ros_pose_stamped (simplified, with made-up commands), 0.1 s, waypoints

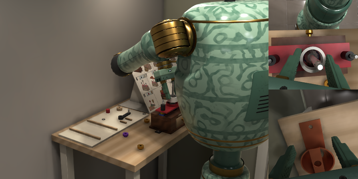R 491 -404 67, 0 0 -100, -38 93 0, 68. L 367 -22 135, -42 -5 -91, -13 99 0, 44. Base. Camera -888 939 697, 81 -49 -32, -52 -85 0
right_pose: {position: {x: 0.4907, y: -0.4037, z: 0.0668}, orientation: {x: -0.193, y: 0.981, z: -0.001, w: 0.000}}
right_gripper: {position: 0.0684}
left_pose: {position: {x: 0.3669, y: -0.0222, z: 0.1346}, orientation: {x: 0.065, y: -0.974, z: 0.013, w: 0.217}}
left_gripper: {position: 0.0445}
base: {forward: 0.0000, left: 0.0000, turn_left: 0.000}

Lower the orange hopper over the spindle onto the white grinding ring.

right_pose: {position: {x: 0.4902, y: -0.4036, z: 0.0664}, orientation: {x: -0.193, y: 0.981, z: -0.001, w: 0.000}}
left_pose: {position: {x: 0.3674, y: -0.0217, z: 0.1301}, orientation: {x: 0.064, y: -0.975, z: 0.015, w: 0.213}}
left_gripper: {position: 0.0345}
base: {forward: 0.0001, left: 0.0000, turn_left: 0.000}
